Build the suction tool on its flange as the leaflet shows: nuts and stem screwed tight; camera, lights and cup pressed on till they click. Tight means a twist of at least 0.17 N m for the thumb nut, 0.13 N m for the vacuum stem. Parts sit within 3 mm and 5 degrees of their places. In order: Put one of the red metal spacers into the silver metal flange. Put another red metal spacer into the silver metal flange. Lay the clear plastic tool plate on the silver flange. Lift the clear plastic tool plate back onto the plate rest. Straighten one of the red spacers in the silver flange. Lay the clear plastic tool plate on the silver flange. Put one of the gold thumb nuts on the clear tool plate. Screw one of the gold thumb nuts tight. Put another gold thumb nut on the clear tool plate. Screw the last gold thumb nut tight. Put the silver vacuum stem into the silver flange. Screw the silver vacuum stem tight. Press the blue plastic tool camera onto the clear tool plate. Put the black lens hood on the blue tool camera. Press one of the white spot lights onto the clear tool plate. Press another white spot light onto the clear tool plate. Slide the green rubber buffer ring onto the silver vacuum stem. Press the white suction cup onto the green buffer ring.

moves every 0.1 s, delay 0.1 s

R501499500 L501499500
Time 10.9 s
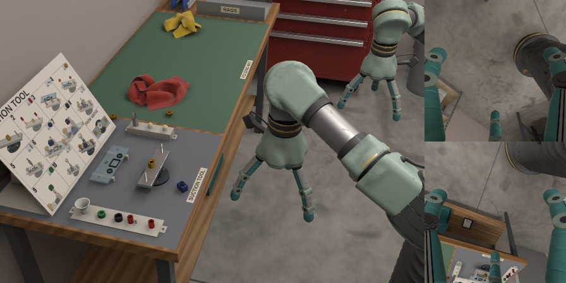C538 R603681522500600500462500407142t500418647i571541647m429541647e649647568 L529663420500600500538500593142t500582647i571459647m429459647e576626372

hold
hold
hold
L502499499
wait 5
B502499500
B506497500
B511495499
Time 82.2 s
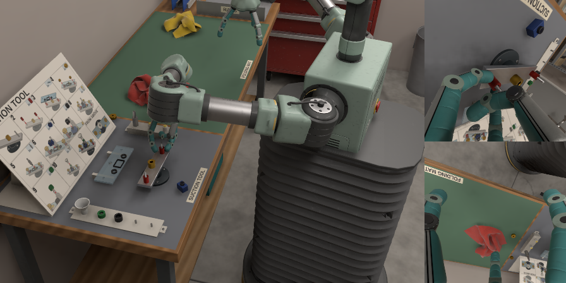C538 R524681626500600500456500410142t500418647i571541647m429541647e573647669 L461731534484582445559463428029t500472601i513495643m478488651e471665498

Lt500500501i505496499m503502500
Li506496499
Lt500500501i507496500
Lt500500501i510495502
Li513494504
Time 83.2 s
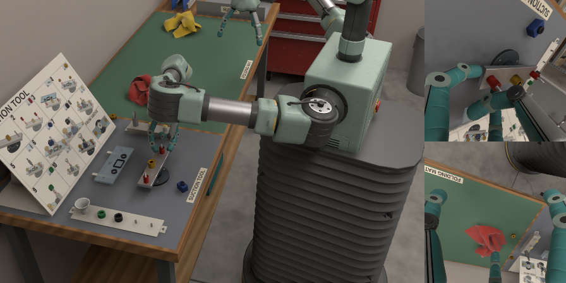C538 R524681626500600500456500410142t500418647i571541647m429541647e573647669 L461731534484582445559463428040t500472603i525486645m478487649e471665498

L503477505
L504466509i499500501m501500498
L504462510
L503466509
L503476505
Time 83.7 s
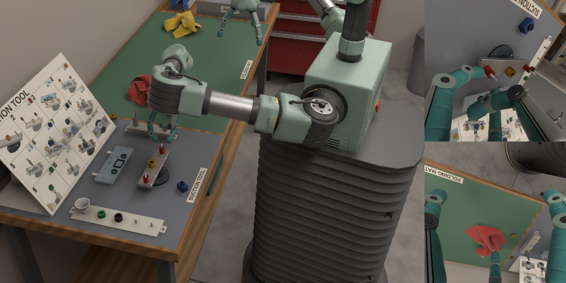C538 R524681626500600500456500410142t500418647i571541647m429541647e573647669 L462721537483582445559463428038t500472603i523487647m477487647e473656501

L502486502
hold
hold
hold
hold
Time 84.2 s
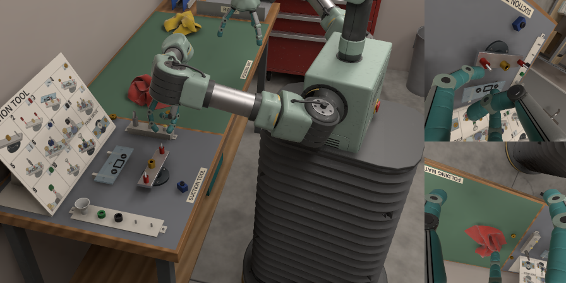C538 R524681626500600500456500410142t500418647i571541647m429541647e573647669 L462716538484582445559463428038t500472603i523487647m478487647e473653502

L496499501501505496500t500512519i496502500m503502500
L490500502502513491500t500546541i503498500m496498500
L480501503503526482500t500559541i511494500m488494500
L472502504504538475500t500559525i519489500m481489500
L465502502506548470500t500545508i524487500m477487500
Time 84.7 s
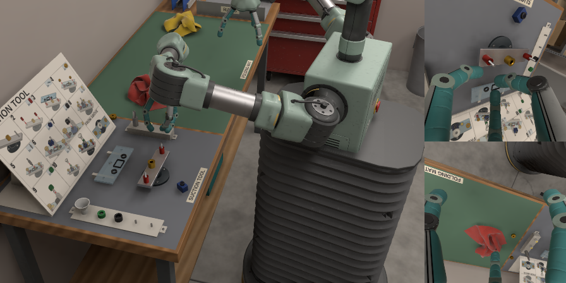C538 R524681626500600500456500410142t500418647i571541647m429541647e573647669 L457717540485586451533457416049t500526645i531482647m469482647e473653500

L461502500508555469500t500529501i518490500
L460502495510559470500
L461503491511562473500t500508499m495497499
L463504485512563476500t500503500
L465506480512564480500
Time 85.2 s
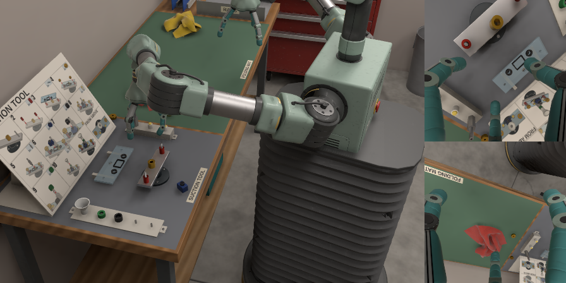C538 R524681626500600500456500410142t500418647i571541647m429541647e573647669 L440719539492596473444474422095t500556646i548473647m452472647e473655490

L467510475513565483500
L469514472513565486500
L474522472513563489500
L479528474511559493500
L487529481508546496500
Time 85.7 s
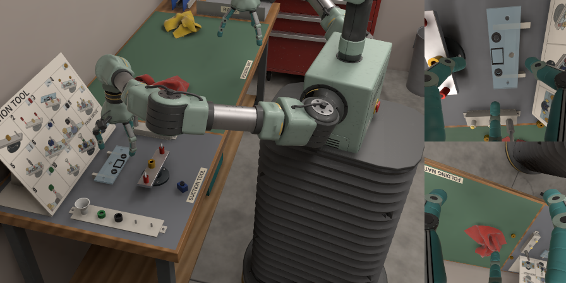C538 R524681625500600500456500410142t500418647i571541647m429541647e573647669 L428726529499600496400499497096t500556647i548472647m451472646e473661476

L494525489505532498500
L499515496502517500500
hold
hold
hold
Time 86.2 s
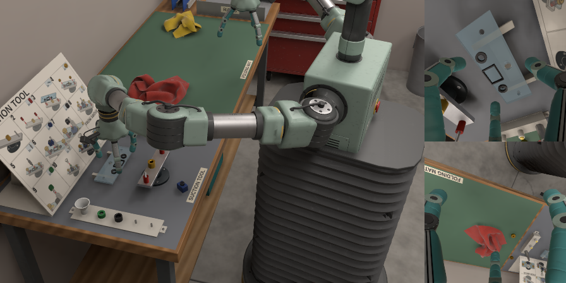C538 R524681626500600500456500410142t500418647i571541647m429541647e573647669 L426733526500600500403500526096t500556647i548472647m451472646e473665473

L501502500500500500500
L501506499
L502511500
L502513499
L502512500
